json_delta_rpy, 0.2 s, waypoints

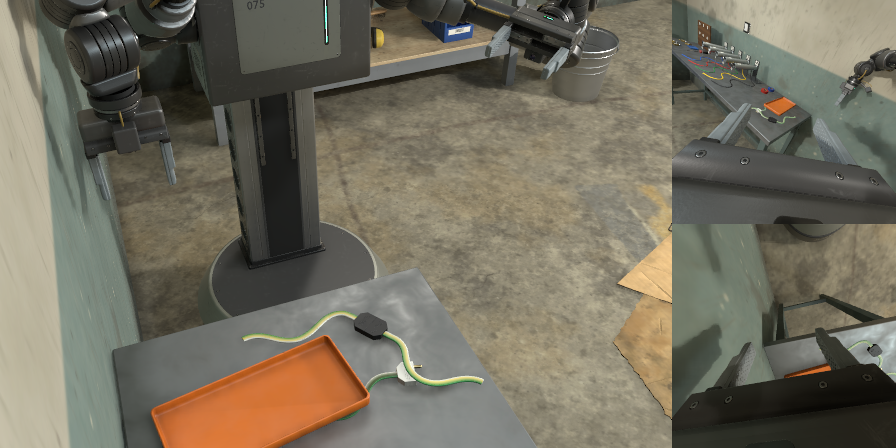R 535 -353 203, 2 1 -100, -1 100 1, 84. L 538 267 282, 58 -81 -7, -80 -59 14, 87. Camera 1428 -352 809, -73 25 -64, 34 94 -2

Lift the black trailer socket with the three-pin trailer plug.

{"right": {"position": {"x": 42.1, "y": 12.4, "z": -9.2}, "rotation": {"roll": 2.6, "pitch": -4.9, "yaw": 1.9}, "grip": 0.48}, "left": {"position": {"x": 6.2, "y": -5.6, "z": -8.3}, "rotation": {"roll": -4.0, "pitch": 5.0, "yaw": -3.2}, "grip": 0.43}}
